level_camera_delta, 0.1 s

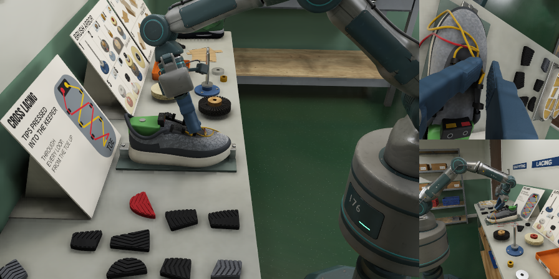R -26 537 888, 35 85 -39, 2 -42 -91, 13. Base. Camera 1502, 1 54 84, 100 -2 0

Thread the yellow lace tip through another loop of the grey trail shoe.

R513494502507490505495 B500500500
